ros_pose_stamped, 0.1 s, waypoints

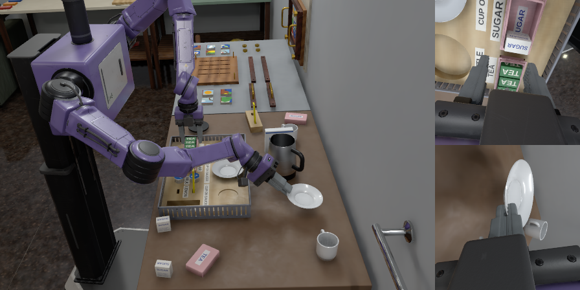R 686 -152 75, 79 -18 -59, 57 -14 81, 3. L 350 46 121, 0 0 -100, -99 -12 0, 50. Base. Camera 651 -1191 937, -14 82 -56, 99 13 -5
right_pose: {position: {x: 0.6855, y: -0.1517, z: 0.0754}, orientation: {x: 0.700, y: 0.553, z: 0.282, w: 0.354}}
right_gripper: {position: 0.0033}
left_pose: {position: {x: 0.3498, y: 0.0463, z: 0.1208}, orientation: {x: 0.749, y: -0.663, z: 0.002, w: 0.000}}
left_gripper: {position: 0.0503}
base: {forward: 0.0000, left: 0.0000, turn_left: 0.000}

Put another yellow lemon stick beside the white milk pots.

right_pose: {position: {x: 0.6203, y: -0.1386, z: 0.1013}, orientation: {x: 0.738, y: 0.497, z: 0.254, w: 0.378}}
right_gripper: {position: 0.0004}
left_pose: {position: {x: 0.3880, y: 0.0976, z: 0.1337}, orientation: {x: 0.748, y: -0.663, z: 0.001, w: -0.001}}
left_gripper: {position: 0.0309}
base: {forward: 0.0002, left: 0.0000, turn_left: 0.000}
